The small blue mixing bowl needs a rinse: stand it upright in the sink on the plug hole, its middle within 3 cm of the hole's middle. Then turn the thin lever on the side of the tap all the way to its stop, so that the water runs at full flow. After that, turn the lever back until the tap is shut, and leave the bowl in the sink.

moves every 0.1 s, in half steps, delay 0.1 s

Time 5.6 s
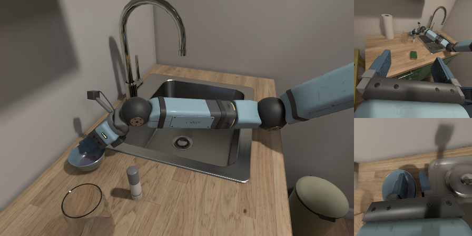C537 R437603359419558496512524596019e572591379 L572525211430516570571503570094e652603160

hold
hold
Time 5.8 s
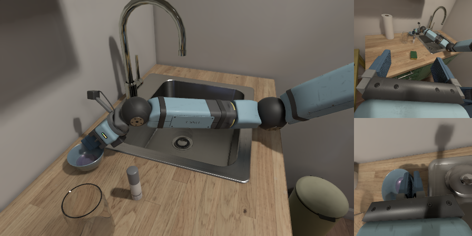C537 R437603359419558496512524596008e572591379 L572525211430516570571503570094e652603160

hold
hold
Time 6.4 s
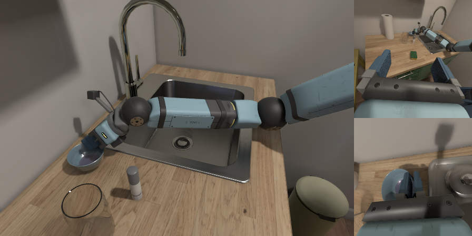C537 R437603359419558496512524596008e572591379 L572525211430516570571503570094e652603160

R500458500e498464499 L500460500e498462499
R500446500e499456502 L502450501e492454498
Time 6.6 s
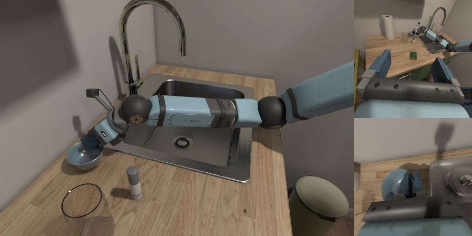C537 R437601359419558496512524596008e572589379 L571522211430516570571502570094e652601159

R500448500e499456502 L502450501e492454498
R500456500e500460500 L500458500e498458499
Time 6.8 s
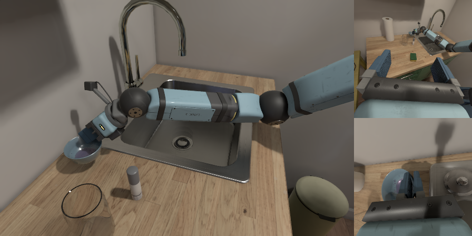C537 R437595359419558496512524596008e572584379 L572516211430516570571503570094e651595159

R500460500e500460500 L500462500e500460500
R501462498e502462501 L500464500e504462501
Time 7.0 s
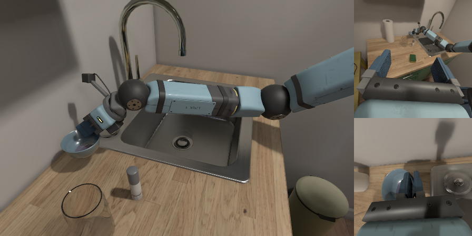C537 R437590359419558496512524596008e571579379 L572511211430516570571503570094e650591159

R502466501e502462499 L500468500e508464502
R502478501e502468499 L500478500e512472503
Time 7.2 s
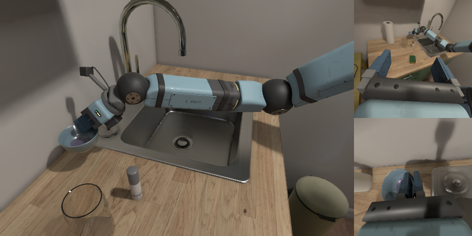C537 R437585359419558496512524596008e571575379 L572507211430516570571503570094e650586159

Le508488502
hold
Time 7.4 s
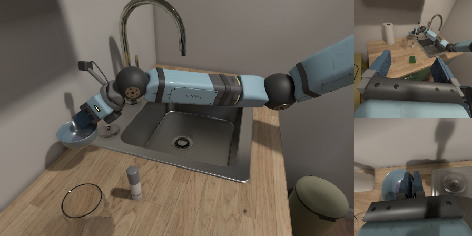C537 R437583359419558496512524596008e572571379 L572504211430516570571503570094e652583159

hold
hold
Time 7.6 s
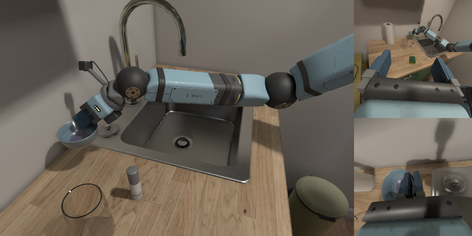C537 R437583359419558496512524596008e572571379 L572505211430516570571502570094e652583160

R500496500
hold
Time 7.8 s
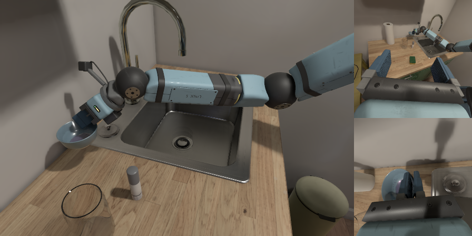C537 R437583359419558496512524596008e572571379 L571505211430516570571502570094e652583159

R506500502
R522502510500496500500
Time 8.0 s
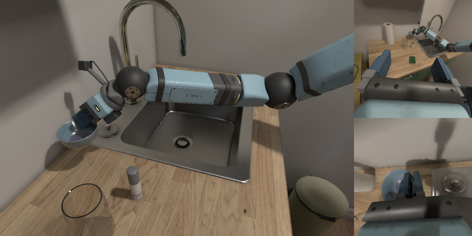C537 R437583359419558496512524596008e572571379 L572504211430516570571503570094e652583159

R544504520500492500500
R570508535500488500500
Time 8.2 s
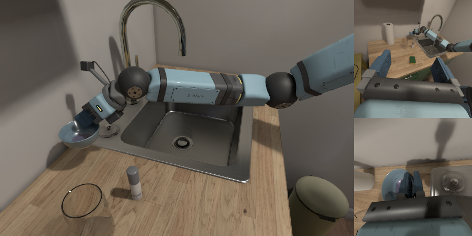C537 R439583360419558495511524596008e574571381 L571505211430516570571502570094e652583159

R584514544500484500500
R588520550500482500500
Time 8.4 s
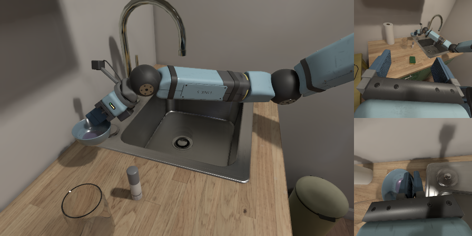C537 R446584363419558491507524597008e581571388 L571504211430516570571502570094e652583159

R588524552500482500500
R585528555500480500500
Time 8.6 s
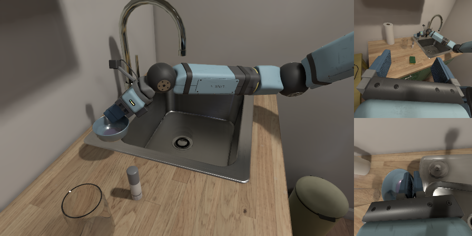C537 R456586369420558486500524597008e590570397 L572504211430516570571503570094e652583159

R580532560500480500500
R577536563500480500500
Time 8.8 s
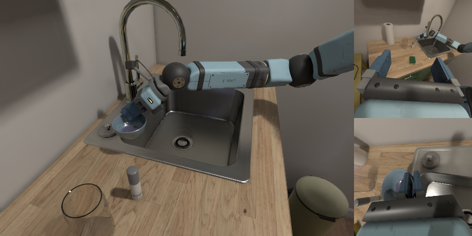C537 R465590375421558480493524597008e600566405 L572504211430516570571502570094e652583159

R572542566500478500500e564456550
R565548567500476500500e552474530 L501500498
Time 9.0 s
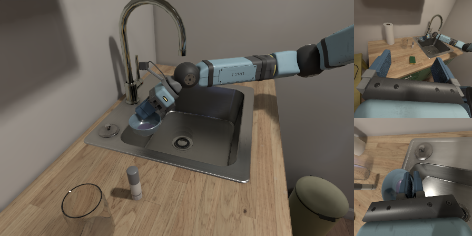C537 R474594382423558474485524596008e608561413 L572504211430516570571503570094e652583159

R559554569501476498500e545498510
R553558567501476498500e534524488
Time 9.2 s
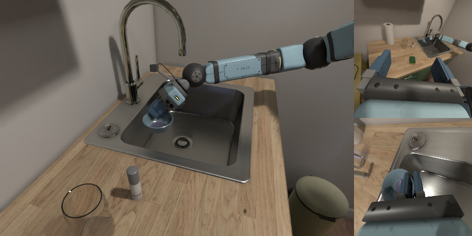C537 R481599390426558467476523594008e614557416 L572504211430516570571503570094e652583159

R547564566500474500500
R539572564500472500500
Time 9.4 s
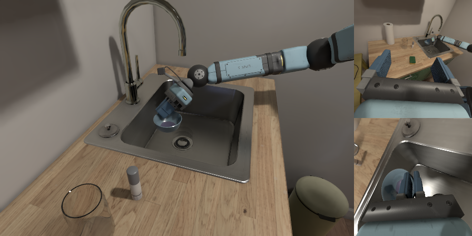C537 R488607400431559458466524591008e619562414 L572504211430516570571503570094e652583159

R531576562500472500500
R525582556500474500500
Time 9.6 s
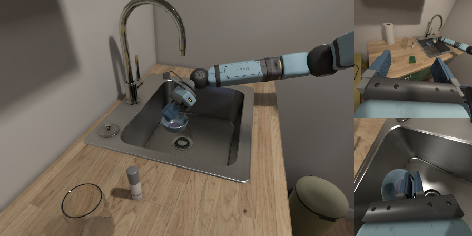C537 R492613405434559453458524588008e618564412 L572504211430516570571503570094e652583159

R520588551502478501500
R514592543502486501500
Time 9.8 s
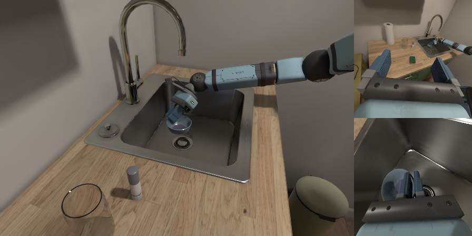C537 R494622412439558446449524583008e614566409 L572504211430516570571503570094e652583159

R508590533501492498500
R505572520 L500500500
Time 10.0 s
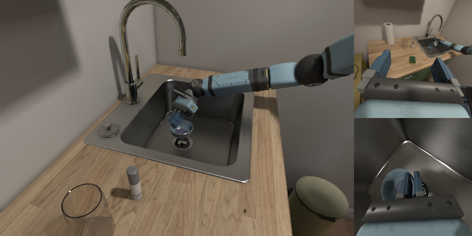C537 R496633417442558442444523580008e607568405 L572504211430516570571503570094e652583159

R501552511
R501536504
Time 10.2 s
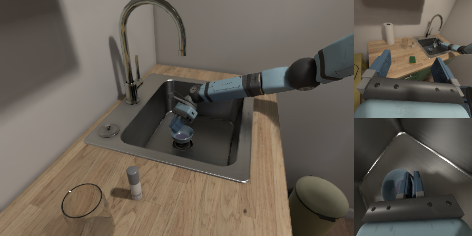C537 R496641419444558441443524579008e600570402 L571504211430516570571503570094e652583159

R499524502
R502512501
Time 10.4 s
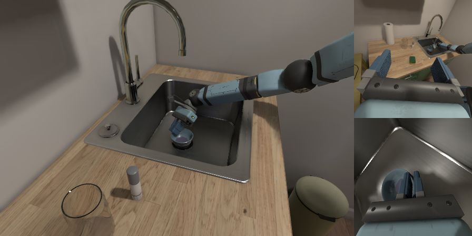C537 R496646420444558442443524579008e596570399 L572504211430516570571503570094e652583159

hold
R502512501502498499500
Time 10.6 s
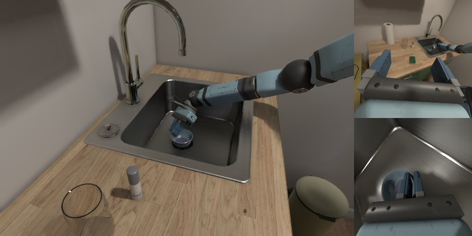C537 R496646420443558442443524579008e595570399 L572504211430515570571503570094e652583159

hold
R502512501502500499500
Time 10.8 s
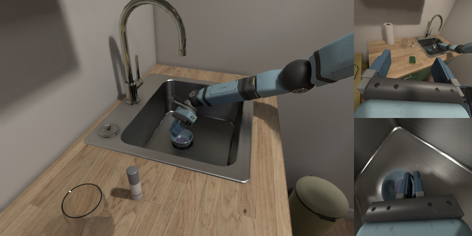C537 R496646420444558441443524578008e594570399 L572504211430515570571503570094e652583159

hold
R502510501502500499522
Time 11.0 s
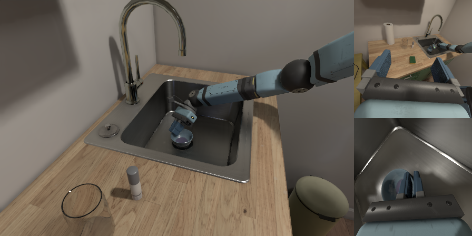C537 R496646420444558441442524578008e594570399 L572504211430515570571503570094e652583159

R500504500
R500500500500500500500
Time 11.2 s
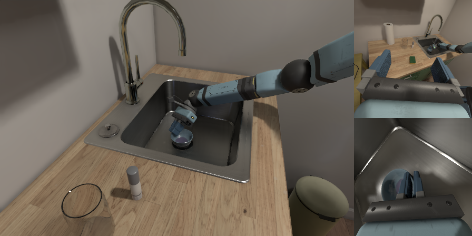C537 R496646420444558441442524578008e594570399 L572504211430515570571503570094e652583159

hold
hold
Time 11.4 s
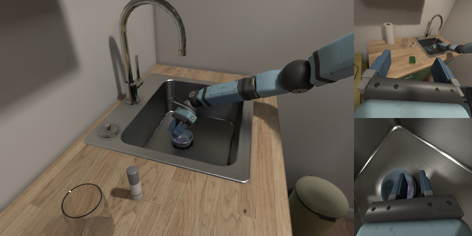C537 R496646420444558441442524578030e595570399 L572504211430516570571503570094e652583159

hold
hold
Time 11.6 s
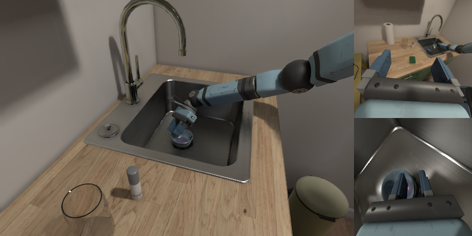C537 R496646420444558441442524578030e595570399 L572504211430516570571503570094e652583159

hold
hold
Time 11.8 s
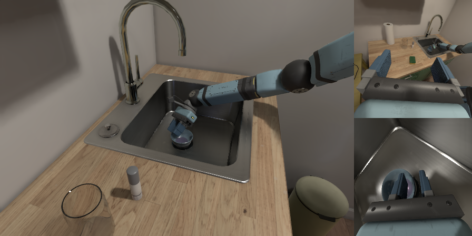C537 R496646420444558441442524578030e595570399 L572504211430516570571503570094e652583159

hold
R499478502
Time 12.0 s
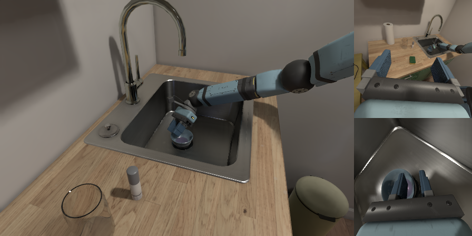C537 R496646420444558441442524578030e595570399 L572504211430516570571503570094e652583159

R499454504
R495430511500502500500e544488530
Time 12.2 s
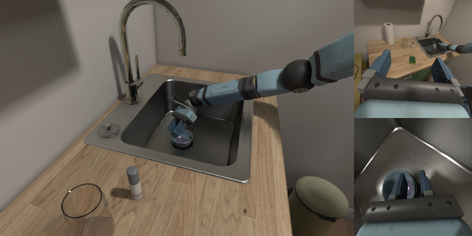C537 R496644420444558441442524578030e597569400 L572504211430516570571502570094e652583159

R491412518502506501500e545480534
R482404528503512503500e539472539
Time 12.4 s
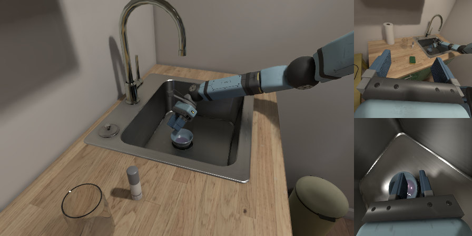C537 R496637421443558441443524579030e602568404 L572504211430516570571503570094e652583159

R476404537505516503500e531466539
R471408546507522504500e522466535
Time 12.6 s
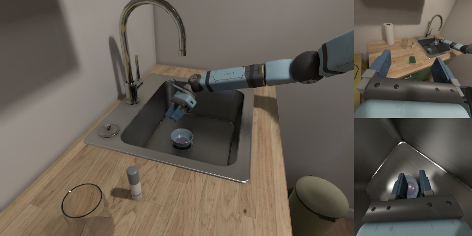C537 R494626424440558445446522581030e606565408 L572504211430516570571503570094e652583159

R464410553509526504500
R459416555509526506500
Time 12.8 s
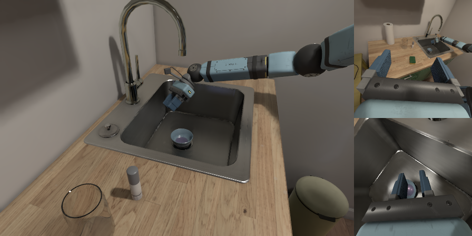C537 R491615429435559452453519586030e609561412 L572504211430516570571503570094e652583159

R452418556509528506500
R445422554509530504500
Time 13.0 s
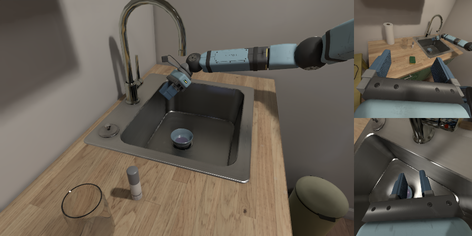C537 R486605435430559461462515591030e609557416 L572504211430516570571503570094e652583159

R439426550509528504500
R434434539507522504500
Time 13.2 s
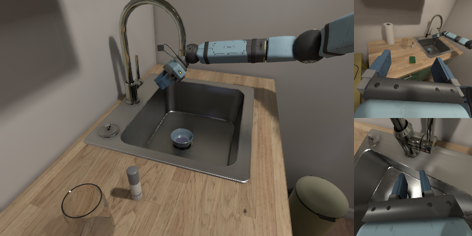C537 R480597441425559471472511595030e606552418 L572504211430516570571503570094e652583159

R431442526505516503500
R437454511
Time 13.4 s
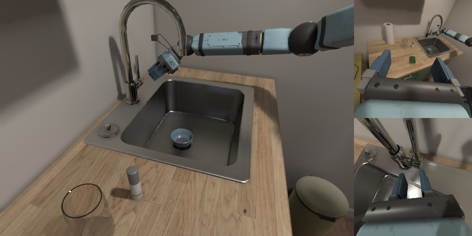C537 R472589445422558479480508598030e601547420 L572504211430516570571503570094e652583159

R447466499
R453472496
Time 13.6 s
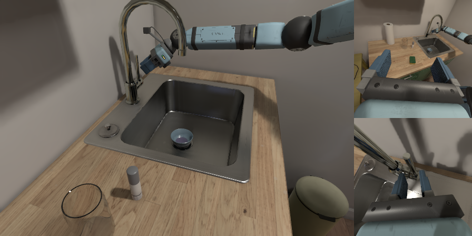C537 R465584447420558483484507598030e595543420 L572504211430516570571503570094e652583159

R460476496
R476486498
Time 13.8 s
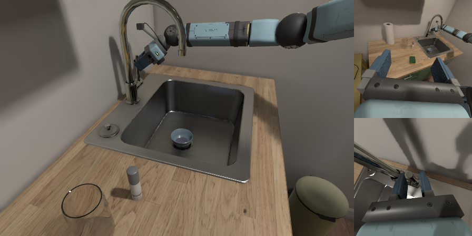C537 R460580446420558483484507598030e589541418 L572504211430516570571503570094e652583159

R492494500
hold
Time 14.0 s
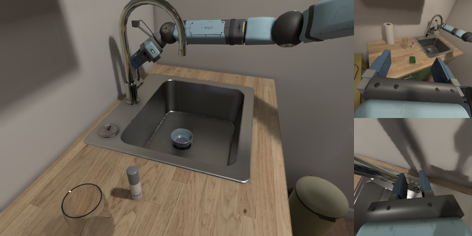C537 R457578446420558483484507598030e586540417 L572504211430516570571502570094e652583159

hold
hold
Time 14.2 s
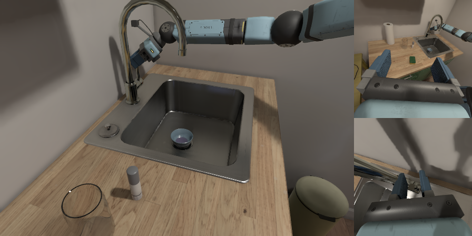C537 R456578446420558483484507598030e586540417 L572504211430516570571503570094e652583159

R501500498500500500470
R502500499
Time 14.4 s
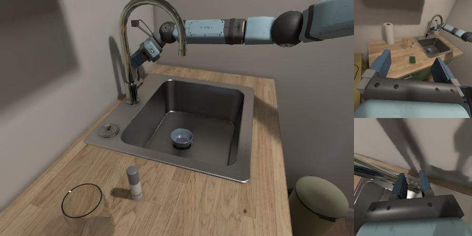C537 R456578446420558483484507598030e586540417 L572504211430516570571503570094e652583159

hold
hold
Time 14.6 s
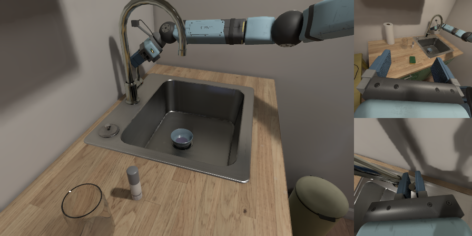C537 R456578446420558483484506598012e586540417 L572504211430516570571503570094e652583159

hold
hold
